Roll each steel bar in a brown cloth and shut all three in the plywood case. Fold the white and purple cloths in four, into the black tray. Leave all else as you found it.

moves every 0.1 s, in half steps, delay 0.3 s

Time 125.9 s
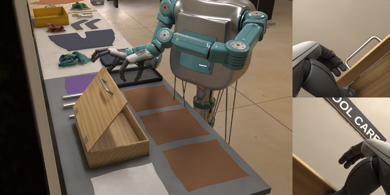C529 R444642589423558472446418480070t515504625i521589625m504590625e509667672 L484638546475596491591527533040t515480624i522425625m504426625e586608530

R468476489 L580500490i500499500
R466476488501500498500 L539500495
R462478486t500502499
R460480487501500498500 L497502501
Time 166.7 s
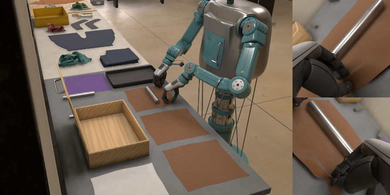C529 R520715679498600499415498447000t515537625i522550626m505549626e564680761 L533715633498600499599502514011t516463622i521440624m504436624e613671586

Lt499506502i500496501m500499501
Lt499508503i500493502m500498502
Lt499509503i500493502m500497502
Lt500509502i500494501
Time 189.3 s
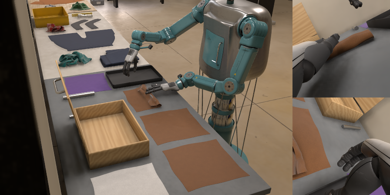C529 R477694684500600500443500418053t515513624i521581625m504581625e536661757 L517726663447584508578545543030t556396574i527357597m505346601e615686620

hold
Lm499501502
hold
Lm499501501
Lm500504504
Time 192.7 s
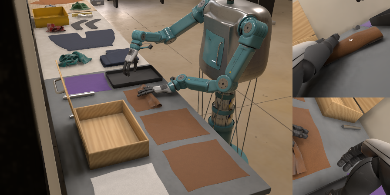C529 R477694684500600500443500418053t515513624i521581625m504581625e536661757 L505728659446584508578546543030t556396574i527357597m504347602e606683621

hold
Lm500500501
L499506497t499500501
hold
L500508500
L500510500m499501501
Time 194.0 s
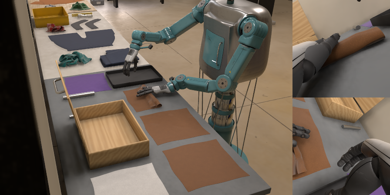C529 R477694684500600500443500418053t515513624i521581625m504581625e536661757 L504728658446584508578546543030t557396574i527357597m504346602e605683621

L490510494
L490508494
L490508494t497500502
L490508494t496500503
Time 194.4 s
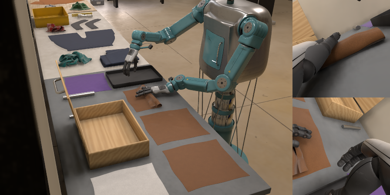C529 R477694684500600500443500418053t515513624i521581625m504581625e536661757 L503728658446584508578546543030t559396573i527357597m504347603e604682621

hold
Lm500500499
Lt496500503
Lt497501503m500499499
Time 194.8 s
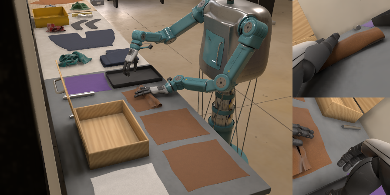C529 R477694684500600500443500418053t515513624i521581625m504581625e536661757 L501728657446584508578546543029t557396573i527357597m504347603e603682621

Lt496500503
hold
hold
hold
hold
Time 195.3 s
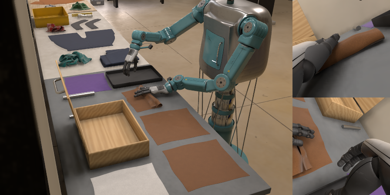C529 R477694684500600500443500418053t515513624i521581625m504581625e536661757 L501728657446584508578546543030t556396575i527357597m504346602e603682621

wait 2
L500498496t497501502
L500486496
L498474499
L499468502t501500499
L500468500t502499498
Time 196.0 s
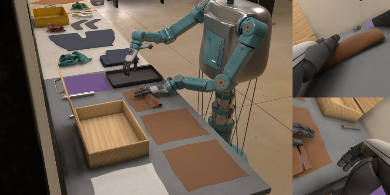C529 R477694684500600500443500418053t515513624i521581625m504581625e536661757 L501727657447584508578545543030t554397576i527357597m504346602e603682621

L501468498
L499466491496508494500t501499499
L501466483494514489500e489484454
L502464468493518486500
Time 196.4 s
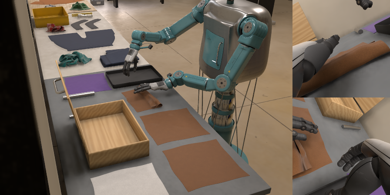C529 R477694684500600500443500418053t515513624i521581625m504581625e536661757 L501720657447584508578545544030t555396575i527357597m504347602e603681619

L503464456493518486500t501500500
L504464443493518486500
L507466438493518486500t499500500
R503500497500508500500 L506466433493518486500t497499500
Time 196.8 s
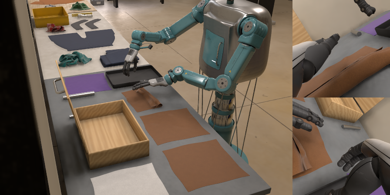C529 R477694684500600500443500418053t515513624i521581625m504581625e536661757 L501713652455589509585540533029t555396575i527357597m504347602e602679611

R508502492500518500500 L505466431493518486500e496450422
R515502485500520500500 L506470433493518486500t499499500e494446426
R523504477500520500500 L507474438493518486500t502501500
R530504469500522500500 L504476443494518484500
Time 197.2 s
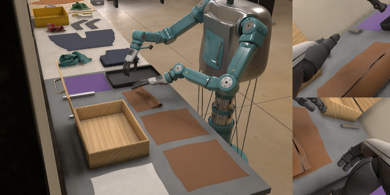C529 R477694684500600500440500420053t515513624i521581625m504581625e537661757 L503706638465593509592533519029t555396575i527357597m504347602e601672596

R535506463500522500500 L503476447494518484500
R540508456500520500500 L504480450493518486500t499499500
R544508451500520500500 L504482450493518486500t501500500
R550508447500520500500 L503480451495518487500t499500500
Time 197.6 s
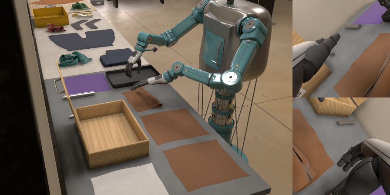C529 R483695678500600499428500431053t515513624i521581625m504581625e539665754 L505700625476597508597524505030t556396575i527357597m504347602e600661582

R554508444500520500500m500499500e518516453 L503482451493518486500
R558508440502520501500e518514447 L503484451493518486500
R559510438502520501500 L501484451493516486500t501500500
R562512435500520500500i500499500 L503488451494516484500t501500500
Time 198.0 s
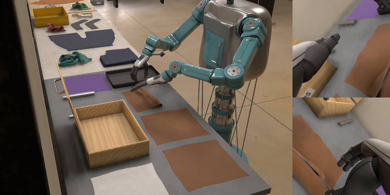C529 R493697668500600499418500443053t515513624i521581625m504581625e543669746 L506697615487599505599514491030t555396575i527357597m504347602e600651574

R559510438500520500500 L504488454495516487500
R538506462500512500500 L503492471497512492500
R514500486500504500500
hold
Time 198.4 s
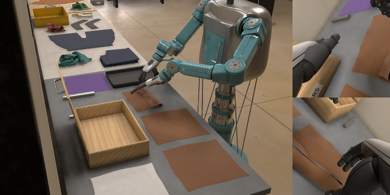C529 R505699655500600500410500456053t515513624i521581625m504580625e548672734 L507694604498600501597503478030t556396575i527357597m504347602e599643571

hold
R498500499
Lt503502500i499501502
Lt518519511i498509510m500507506
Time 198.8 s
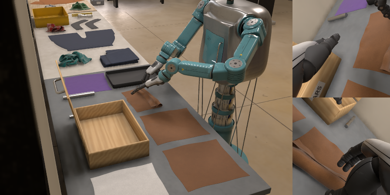C529 R509699651500600500409500459053t515513624i521580625m504580625e550673729 L507693602500600500597500474030t556396575i527357597m504347602e598641570

Lt521548530i496521519m500518515
Lt500575544i496530522m500532519
Lt457590539i496528517m500533516
Lt445572522m500529509
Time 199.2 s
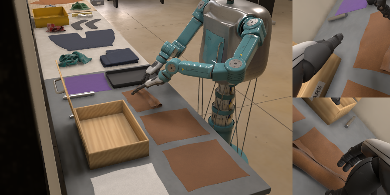C529 R508699651500600500409500459053t515513624i521580625m504580625e550673729 L507693602500600500597500474035t567406581i526362603m504351606e598641570

Lt458543505i499508504
Lt481520497
Lt489508498
hold
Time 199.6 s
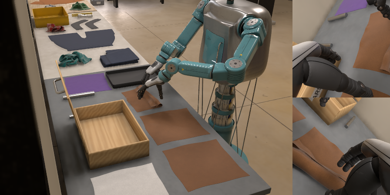C529 R508699651500600500409500459053t515513624i521580625m504580625e550673729 L507693602500600500597500474094t531500626i521393623m505390625e598641570

hold
hold
R504510500
R508518501
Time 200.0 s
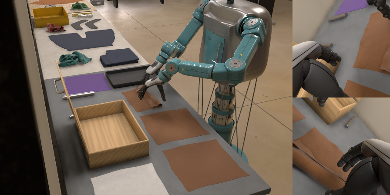C529 R508699651500600500409500459053t515513624i521580625m504580625e550673729 L507693602500600500597500474096t516512623i521394624m505394625e598641570

R510522502500498500500
R508520501
R506518500500498500500
R504516500
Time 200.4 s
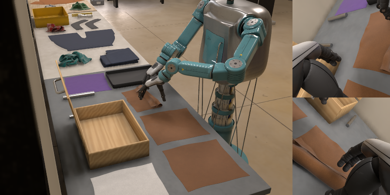C529 R510701651500600500409500459053t515513624i521580625m504580625e551674729 L507693602500600500597500474096t515512623i521394624m505394625e598641570

R502514501
R502512501
R500512500
R500510500
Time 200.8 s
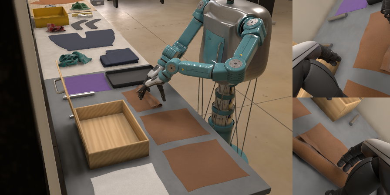C529 R511705652500600500409500458053t515513624i521580625m504580625e552675730 L507693602500600500597500474096t515512623i521394624m505394625e598641570

R500508500
R500506500
R500504500
hold
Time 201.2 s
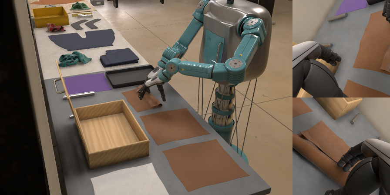C529 R511708652500600500409500458053t515513624i521580625m504580625e553676731 L507693602500600500597500474096t515512623i521394624m505394625e598641570

hold
hold
R494500498
R491500496
R489500495
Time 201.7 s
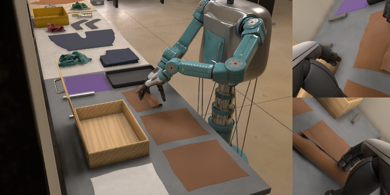C529 R511708652500600500409500458053t515513624i521580625m504580625e554676731 L507693602500600500597500474096t515512623i521394624m505394625e598641570

R490500494
R490500494
R489500495
R489500495
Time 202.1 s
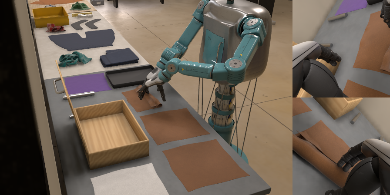C529 R509708651500600500409500458053t515513624i521580625m504580625e553675730 L507693602500600500597500474096t515512623i521394624m505394625e598641570

R489502495
R491502496
R491502496
R489502495
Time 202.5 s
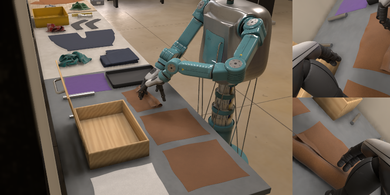C529 R507708650500600500409500458053t515513624i521580625m504580625e552675729 L507693602500600500597500474096t515512623i521394624m505394625e598641570

R489502495
R491504496
R491504496
R492502494
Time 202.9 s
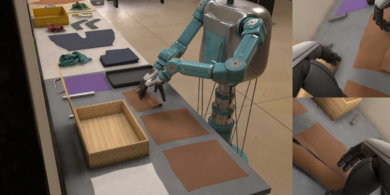C529 R504709649500600500409500458053t515513624i521580625m504580625e551674727 L507693602500600500597500474096t515512623i521394624m505394625e598641570

R492504494
R494502498
hold
hold
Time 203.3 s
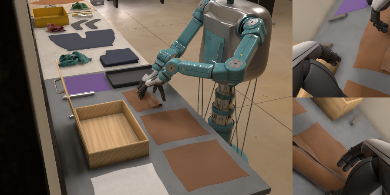C529 R502710648500600500409500458053t515513624i521580625m504580625e550673726 L507693602500600500597500474096t515512623i521394624m505394625e598641570

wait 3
R500502500
hold
R500502500
hold
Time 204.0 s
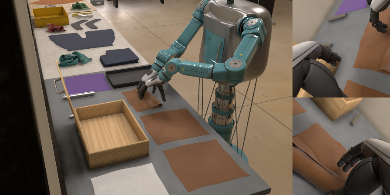C529 R502710648500600500409500458053t515513624i521580625m504580625e550673726 L507693602500600500597500474096t515512623i521394624m505394625e598641570

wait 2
R502492501
R506482502e491496505
R509482504
R511486505
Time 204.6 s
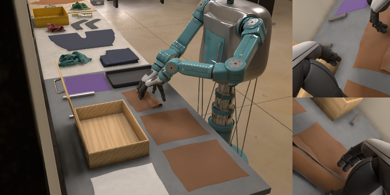C529 R502709648500600500409500458053t515513624i521580625m504580625e550673726 L507693602500600500597500474096t515512623i521394624m505394625e598641570

R517492507
R520496509
R526500511
R527500513
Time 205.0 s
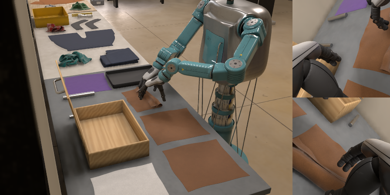C529 R505706649500600500409500458053t515513624i521580625m504580625e550673728 L507693602500600500597500474096t515512623i521394624m505394625e598641570

R525500513
R518500510
R509502504
R502504501
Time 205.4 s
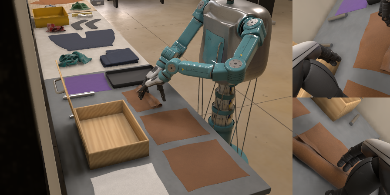C529 R510706651500600500409499458053t515513624i521580625m504580625e552675730 L507693602500600500597500474096t515512623i521394624m505394625e598641570

R500508500
R500510500
R500512500
R500512500
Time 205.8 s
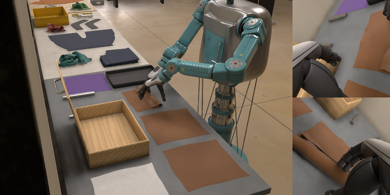C529 R511707652500600500409500458053t515513624i521580625m504580625e553676731 L507693602500600500597500474096t515512623i521394624m505394625e598641570

R500508500
Ri500501500
hold
Rm500501501
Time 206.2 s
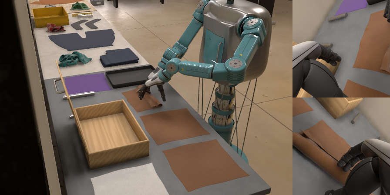C529 R511708652499600500409499458052t515513624i521580625m504580625e553676731 L507693602500600500597500474096t515512623i521394624m505394625e598641570

Ri500501501
R498508499
R494508498
R491508496
R489508495
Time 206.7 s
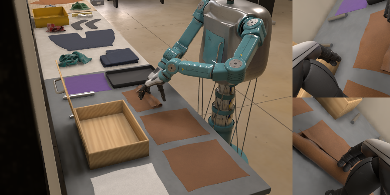C529 R511708652499600499409499458053t515513624i521580625m504580625e554676732 L507693602500600500597500474096t515512623i521394624m505394625e598641570

R489506495m501505501
R489506495m501507502
R489506495m500507502
R489502495
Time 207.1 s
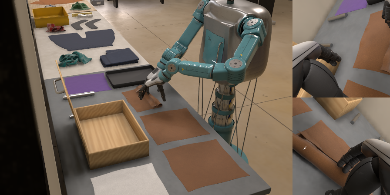C529 R509709651499600500409499458051t515513624i521581626m504576624e553676731 L508693602500600500597500474096t515512623i521394624m505394625e598641570

R491502496m499499499 L500500500
R491502496m500497499
R489502495
R489502495
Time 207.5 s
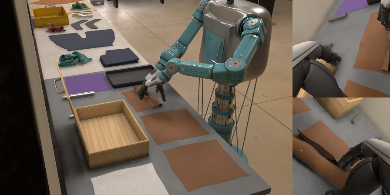C529 R507710650500600500409500458055t515513624i521581626m504584626e552675729 L507693602500600500597500474096t515512623i521394624m505394625e598641570

R491502496
R493502497
R492504494
R492504494
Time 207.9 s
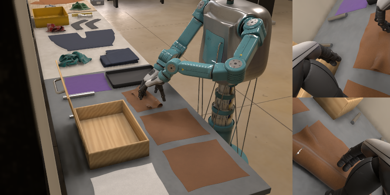C529 R505710649500600500409500458053t515513624i521581626m504581625e551674728 L507693602500600500597500474096t515512623i521394624m505394625e598641570

R493502497
hold
hold
hold
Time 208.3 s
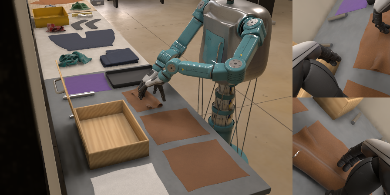C529 R503711648500600500409500458053t515513624i521581626m504581625e551673727 L507693602500600500597500474096t515512623i521394624m505394625e598641570

R502492501
R506484502
R507482503
R507486503
R511492505500496500500
